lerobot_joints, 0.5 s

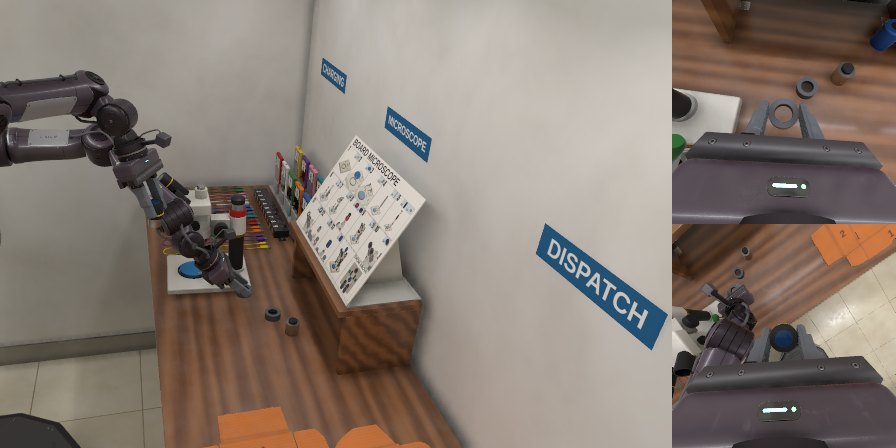R joints 156 18 -123 104 -77 37 12, 483 -124 364, 32 -18 -93, -50 -87 -1, 36. L joints 97 -2 -121 62 -47 -22 -23, 707 -30 73, 71 0 -71, 0 -100 0, 42. Torso joints 654. Base. Camera 438 -1307 942, 33 83 -45, 94 -31 11
{"right_j1.pos": 156.2, "right_j2.pos": 17.9, "right_j3.pos": -123.2, "right_j4.pos": 103.6, "right_j5.pos": -76.5, "right_j6.pos": 36.7, "right_j7.pos": 12.1, "right_grip.pos": 33, "left_j1.pos": 96.5, "left_j2.pos": -2.3, "left_j3.pos": -121.0, "left_j4.pos": 62.2, "left_j5.pos": -47.4, "left_j6.pos": -22.1, "left_j7.pos": -23.2, "left_grip.pos": 38, "t1.pos": 654.3, "forward.pos": 0.0, "left.pos": 0.0, "turn_left.pos": 0.0}

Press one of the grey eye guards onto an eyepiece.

{"right_j1.pos": 156.2, "right_j2.pos": 17.9, "right_j3.pos": -123.2, "right_j4.pos": 103.6, "right_j5.pos": -76.5, "right_j6.pos": 36.7, "right_j7.pos": 12.0, "right_grip.pos": 18, "left_j1.pos": 105.1, "left_j2.pos": 12.3, "left_j3.pos": -116.8, "left_j4.pos": 92.7, "left_j5.pos": -57.7, "left_j6.pos": -30.8, "left_j7.pos": -11.4, "left_grip.pos": 24, "t1.pos": 654.3, "forward.pos": 0.2, "left.pos": 0.1, "turn_left.pos": 0.0}
